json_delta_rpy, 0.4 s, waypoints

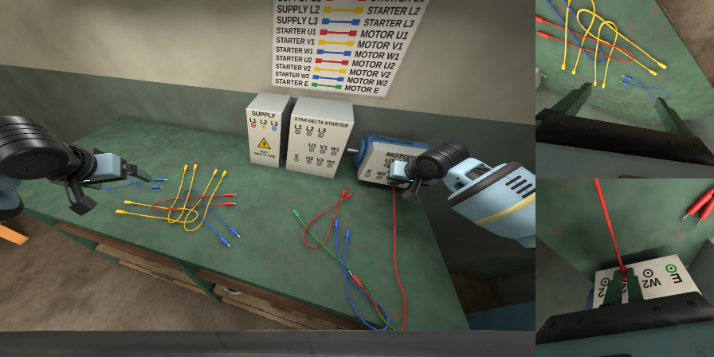R 602 -437 895, 48 -14 -87, 28 96 0, 10. L 498 379 1008, 49 10 -86, -21 98 0, 110. Base. Head 0 46. Camera 179 0 1347, 70 0 -72, 0 -100 0

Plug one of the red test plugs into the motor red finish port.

{"right": {"position": {"x": -1.7, "y": 1.0, "z": 1.3}, "grip": 0.00}, "left": {"position": {"x": -0.4, "y": 0.3, "z": 0.0}}, "base": {"forward": 0.2, "left": -0.1, "turn_left": 0.0}}
